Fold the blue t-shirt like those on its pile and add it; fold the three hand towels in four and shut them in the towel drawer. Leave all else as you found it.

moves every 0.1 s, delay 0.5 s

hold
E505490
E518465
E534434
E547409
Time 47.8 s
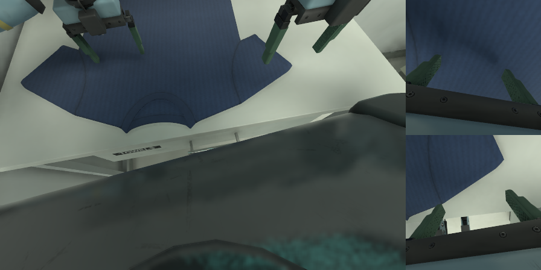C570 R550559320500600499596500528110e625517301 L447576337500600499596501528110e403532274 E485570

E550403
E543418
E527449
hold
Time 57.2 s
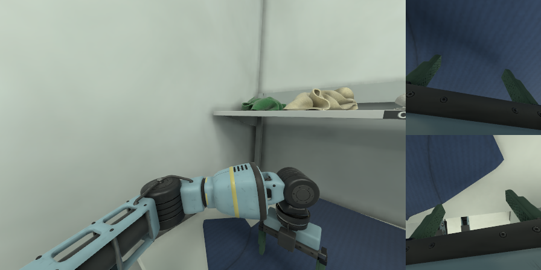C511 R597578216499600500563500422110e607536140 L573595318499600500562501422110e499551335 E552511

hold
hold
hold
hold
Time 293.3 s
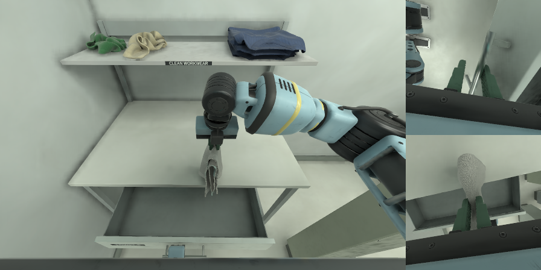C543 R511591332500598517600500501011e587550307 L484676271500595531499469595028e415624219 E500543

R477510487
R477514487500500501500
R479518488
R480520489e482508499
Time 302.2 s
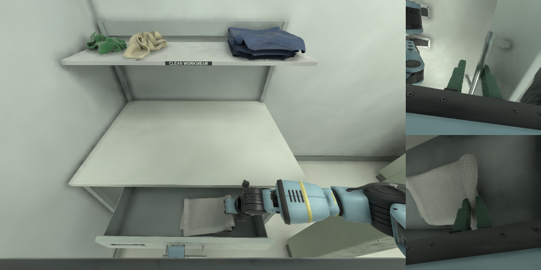C543 R532672311476595518597524500011e613585284 L484676271500595531499469595028e415624219 E500543

R505504499
R505504500
R504503500
R503502500
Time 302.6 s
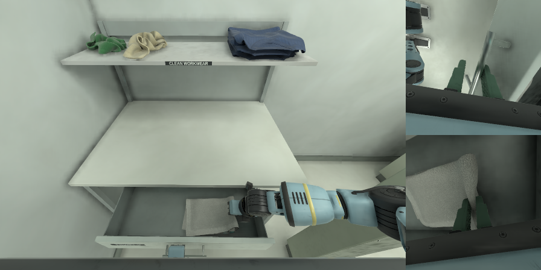C543 R536675311475595517597525501011e615584282 L484676271500595531499469595028e415624219 E500543

R502501500
hold
hold
hold
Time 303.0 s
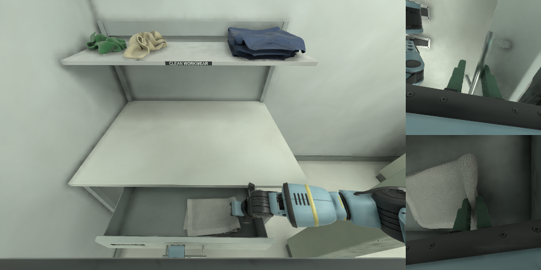C543 R538677311475595517597525501011e616584281 L484676271500595531499469595028e415624219 E500543

R500500500500500500524
hold
hold
hold
hold
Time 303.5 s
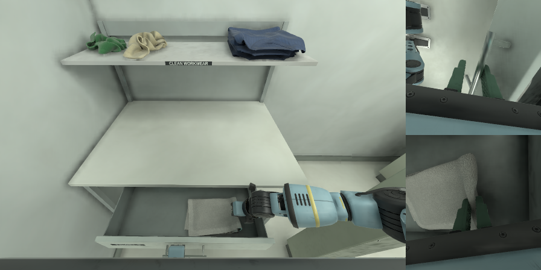C543 R539677311475595517597525501011e617584281 L484676271500595531499469595028e415624219 E500543

hold
hold
hold
R501495499 L500496498e498499503
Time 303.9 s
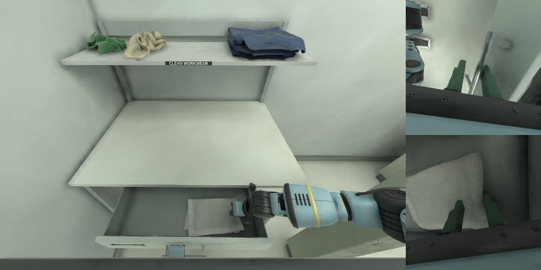C543 R539677311475595517597525501035e617584281 L484676271500595531499469595028e415624219 E500543

R503490498 L500491496e495499506
R504486497 L500486494e494498510
R505484496 L500483494e494498512
R504481497 L500481495e496498510
R503480497 L499480497e497499509
R502478499501501497500 L497478502501503501500e499500506
R502477502502501494500 L494478507501507503500e500500500
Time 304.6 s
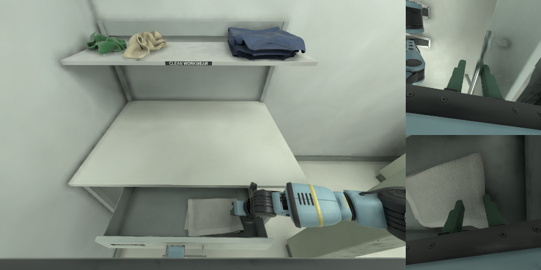C543 R540674310475595517597525501035e618583281 L484673270500595531499469595029e414624221 E500543

R501476505503500492500 L488478515501508503500e498499501
R500475506503500491500 L483477522501508503500
R500476507502501490500 L479477528501509504500
R500475509503501490500 L477476532501510504500
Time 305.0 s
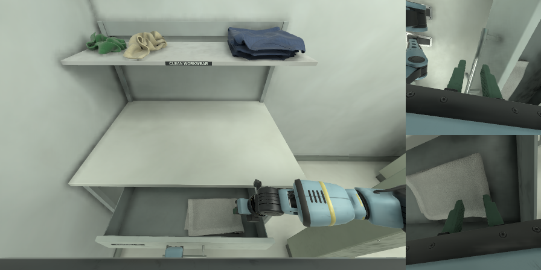C543 R542664309477596518597523500035e622578280 L483663269500595532501468595028e412623226 E500543

R500476510504500492500e491487513 L478477533502511504500
R500476511506500493503e493487511 L480477533503512505503
R501477512508500495500e496489507 L481476533504513507500
R500478513509499498505 L481475533506513508500
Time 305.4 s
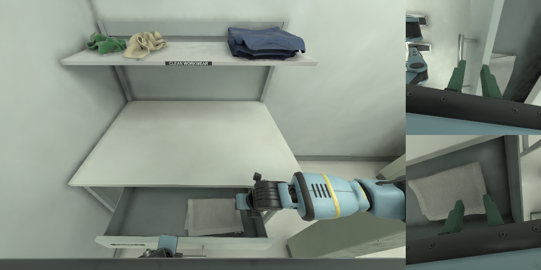C543 R542653312490597523599510501035e620574285 L476653278499594533515467593028e409622230 E500543

R499477515509498499500 L482475534507514508500
R500478515510498499500 L482476534506514508503e483480526
R499478516510499499500 L483477535506514508500e483479525
R500480517509499499504 L484478535506513508500e485479521
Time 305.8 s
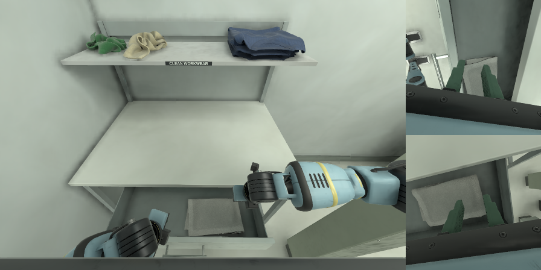C543 R542644316499595530600500501038e617570289 L468644291499593536532466588031e403618239 E500543

R500481518509498500500 L484479535506513508500
R500482517509499499500 L485479534506513508503
R500485516509499499500 L487481532505512507500
R500486517508499499503 L488483531505511506500
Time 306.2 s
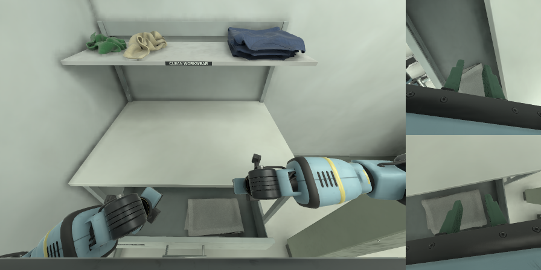C543 R542634322500590544600498503041e617566290 L460633306496589545554463576034e396610251 E500543

R501487516507499499500e500493502 L489485530505510506500
R501488515507499500500e500493502 L490486528505510506500
R501491514507499500500 L491487525504509505500
R501492512506499499500 L492489522503508504503
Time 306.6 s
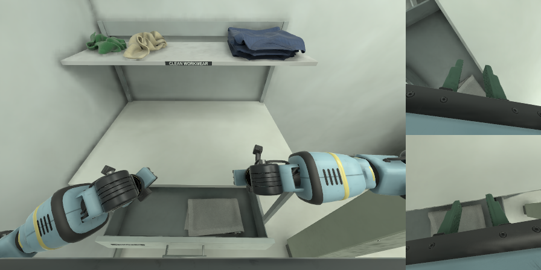C543 R542625331500582557600497505045e618563291 L452623323496584555574466558037e388599260 E500543

R500493511504499499500 L493490519503507504500
R500495510504499500503 L495492516503506503500
R500497507503500500500 L496495513502504502500
R501497505502500500500 L497496510502503502500e498493503
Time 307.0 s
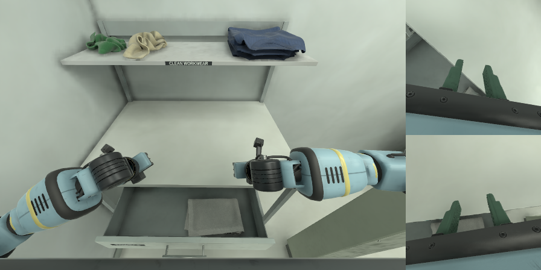C543 R542620338500576566600495506048e618560291 L448617335498580560585469544037e385593263 E500543

R500498503
L500499502
L500501500
hold
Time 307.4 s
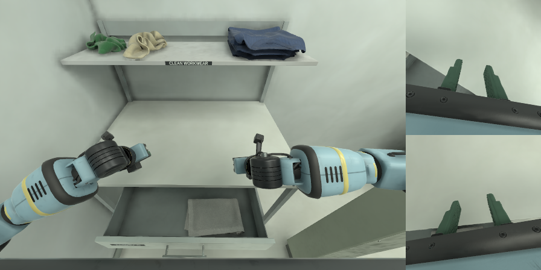C543 R542617342499572570600494507051e618560291 L445613342500577564590472535040e384590265 E500543

hold
hold
B505500500
B517500499
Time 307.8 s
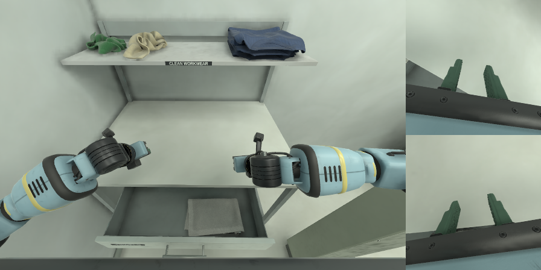C543 R542617343499571570600494507051e618560291 L445613344500576564590472533040e384589266 E500543

B532500499
R500503505500500500500 B543500499
B545500499
B538500499
B523500499
hold
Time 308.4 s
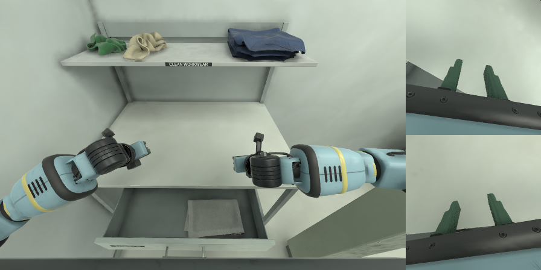C542 R542617343499571571600494507051e618560295 L445612345500576565590472533040e383589270 E500543

hold
hold
hold
hold
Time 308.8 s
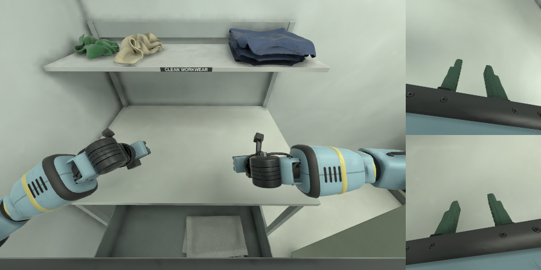C543 R542618342499571571600494507051e618560290 L445613344500577564590473533040e384588265 E500543

hold
hold
hold
hold
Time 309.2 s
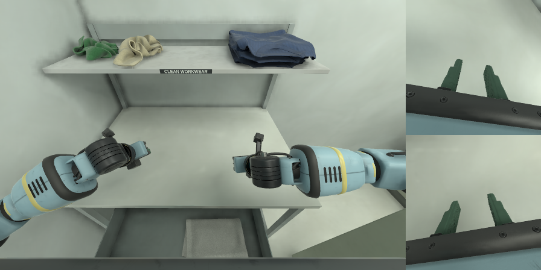C543 R542617343499570571600494507051e618560292 L445613344500576565590472533040e383589266 E500543

hold
L499498500500501501500
L498496500501502502500
L497495501501503503500
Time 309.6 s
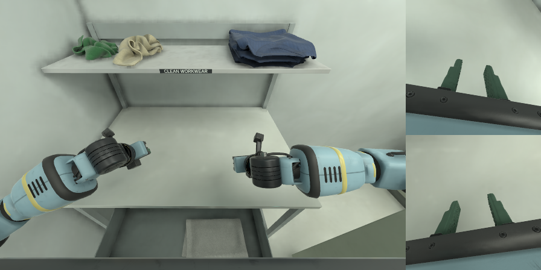C543 R542617343499571571600494507051e618560291 L445613344500576564590472533040e383589266 E500543

L497494502501504504503
L497492502501505505500
L496491502501506506500
L495490502501506507500
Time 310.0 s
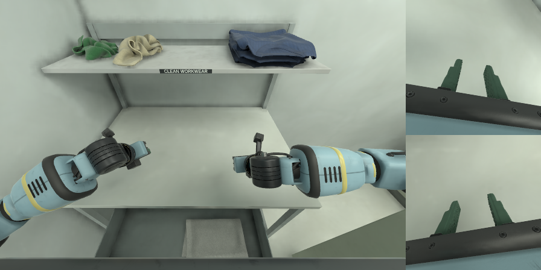C543 R542617343499571571600494507051e618560291 L444612344500576565591473532040e383588266 E500543

L495488503501507507503
L494487504502508508500
L494486504502508508500
L494485504502509509500
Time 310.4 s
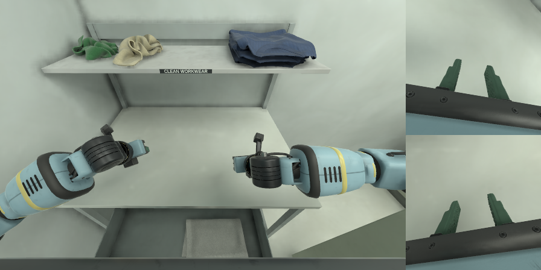C543 R542617343499571571600494507051e618560291 L443609345499575566594479525043e382585266 E500543

L494484505502509510504
L494483506502510510500
L494482506502511511500
L494481507502511511500
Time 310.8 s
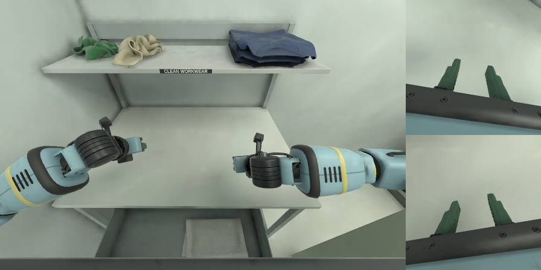C543 R542617343499571571600494507051e618560291 L440604346498574568599490514046e379581267 E500543

L495481507502511511505
L495480508503511512500
L495480509503512513503
L496479509503512512500
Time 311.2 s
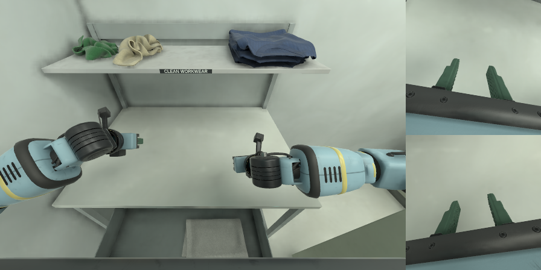C543 R542617343499571571600494507051e618560291 L438597348497571570600503501050e378577268 E500543

L497478509503512512500
L498478510503512513500
L499478510502512513506e500485506
L500479510502512513500e501485507
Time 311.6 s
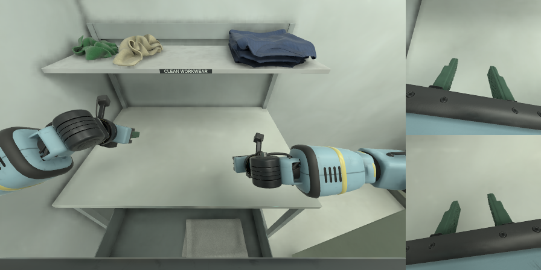C543 R542617343499571571600494507051e618560291 L435588352497568573596523482058e376571269 E500543

L499478511502511514504
L499479512501511514500
L500477512502510514503
L500479512502510514500
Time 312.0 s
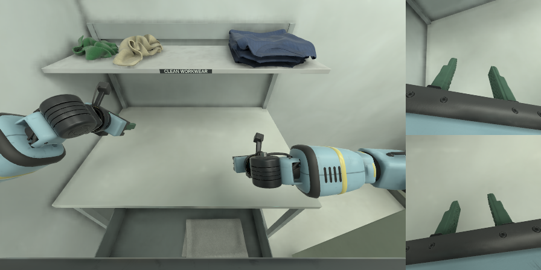C543 R542617343499571571600494507051e618560291 L434579356498565576586540468058e376567271 E500543

L499480513501510513503
L500480513501510512500
L501481513502509512503
L501482513502509512500
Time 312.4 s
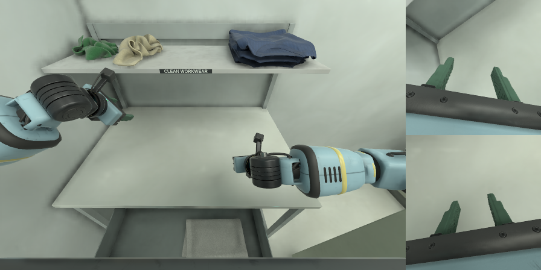C543 R542617343499571571600494507051e618560291 L434570361499563578569557455068e376561274 E500543

L501482512501508511500
L501483511501507510500
L501484511501507510504
L501486511501507509500
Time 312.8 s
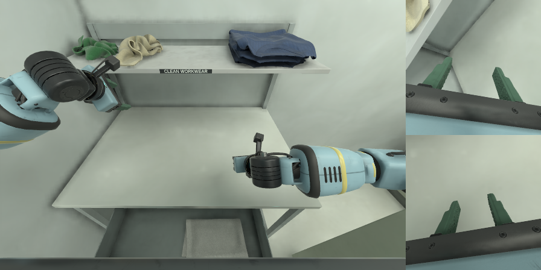C543 R542617343499571571600494507051e618560291 L434560367498561579546571446077e379555279 E500543

L501487510501507508500
L502488509501506508500
L502489508501505507503
L501491507501504506500
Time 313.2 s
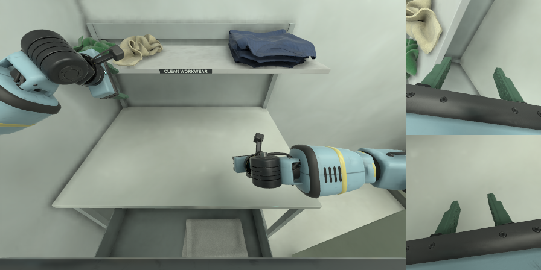C543 R542617343499571571600494507051e618560291 L434552373498560580526578443081e382550283 E500543

L501493506501503505500
L501493505501503504500
L501494504
L500498502500501501500
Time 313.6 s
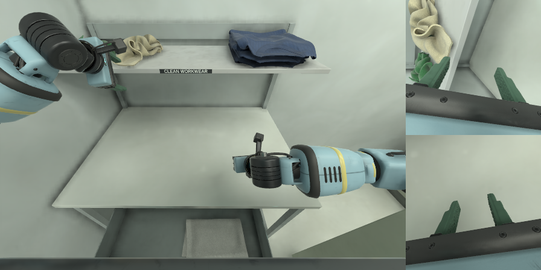C543 R542617343499571571600494507051e618560291 L435546377499558581510581442084e385547286 E500543

hold
hold
hold
L499500502
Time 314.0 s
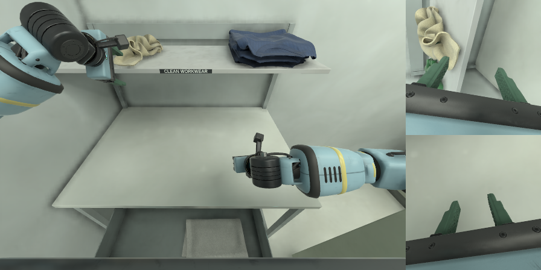C543 R542617343499571571600494507051e618560291 L435543379499558582502582442084e386546287 E500543

L498501506
L497502509
L496503512
L495504514
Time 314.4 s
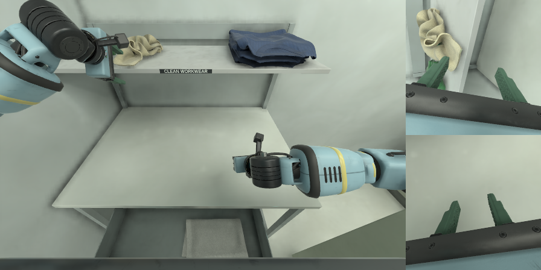C543 R542617343499571571600494507051e618560291 L435543380499558582501582442084e386545287 E500543

L496505516
L495505517
L496506518
L497507519e506499504
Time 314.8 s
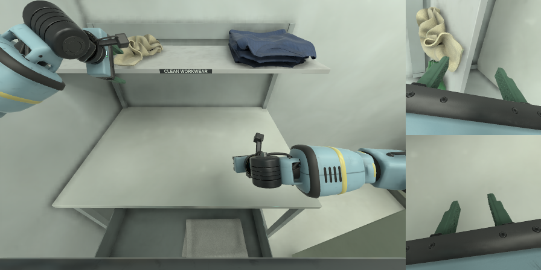C543 R542617343499571571600494507051e618560291 L434543384499558582501582442084e387546288 E500543

L497508518
L498507517
L499508516
L500508513
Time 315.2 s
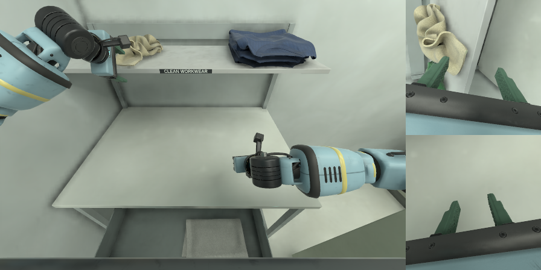C543 R542617343499571571600494507051e618560291 L432545390499558582501582442084e389546290 E500543

L500508511
L500506508
L501504506
hold
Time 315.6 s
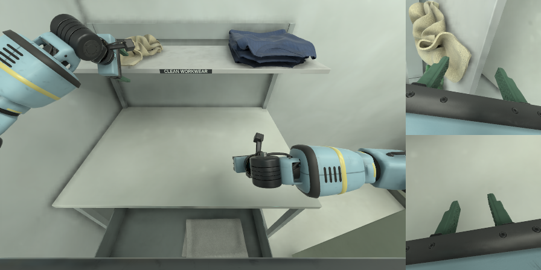C543 R542617343499571571600494507051e618560291 L431549399499558582501582442084e394546293 E500543

hold
hold
hold
hold
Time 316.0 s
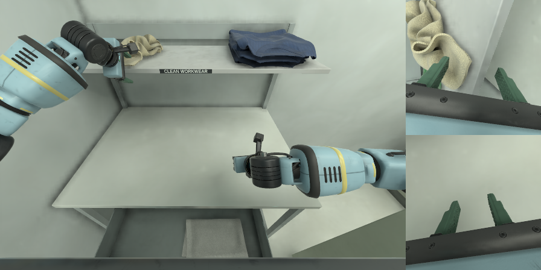C543 R542617343499571571600494507051e618560291 L431552403499558582501582442084e396547295 E500543

L500501500
L500502500
L500502500
L499502500
L500502500
L500502500
